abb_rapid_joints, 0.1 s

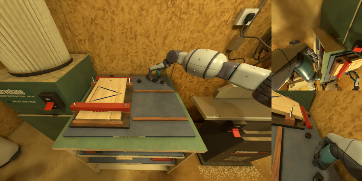R joints 120 40 -88 77 95 -51 -15, 919 -157 822, 0 0 -100, 66 75 0, 24, tips 23 37 153, 30 79 154, 5 84 155. L joints 109 140 -97 130 147 -60 83, 297 474 912, 51 -86 0, 0 0 100, 45, tips 21 -25 153, 30 -90 154, 6 -90 155. Torso joints 296. Base. Head 0 40. Camera 258 0 1255, 77 0 -64, 0 -100 0
T_ROB_R: MoveAbsJ [119.9,40.2,-88.2,76.9,95.4,-51.2,-15.4], vmax, fine, tool0;
T_ROB_R: g_MoveTo 24.0;
T_ROB_R: Set_thumb [22.8,37.1,152.6];
T_ROB_R: Set_index [29.9,78.7,153.6];
T_ROB_R: Set_middle [5.4,84.4,154.9];
T_ROB_L: MoveAbsJ [108.6,139.6,-97.4,130.4,146.9,-60.3,83.2], vmax, fine, tool0;
T_ROB_L: g_MoveTo 45.2;
T_ROB_L: Set_thumb [21.5,-24.8,152.7];
T_ROB_L: Set_index [30.0,-90.4,154.4];
T_ROB_L: Set_middle [6.2,-90.5,154.9];
Set_torso [295.9];
Set_base [0.0,0.0,0.0];
Set_head [-0.1,40.1];

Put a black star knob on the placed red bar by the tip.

T_ROB_R: MoveAbsJ [120.6,40.5,-87.7,77.4,95.7,-52.2,-15.3], vmax, fine, tool0;
T_ROB_R: g_MoveTo 9.5;
T_ROB_R: Set_thumb [23.2,57.8,146.0];
T_ROB_R: Set_index [29.5,68.5,150.3];
T_ROB_R: Set_middle [6.3,72.9,150.8];
T_ROB_L: MoveAbsJ [108.7,139.6,-97.4,130.4,146.9,-60.4,83.2], vmax, fine, tool0;
T_ROB_L: g_MoveTo 45.3;
T_ROB_L: Set_index [30.1,-90.9,154.7];
T_ROB_L: Set_middle [6.2,-90.8,154.4];
Set_base [0.0,0.1,0.0];
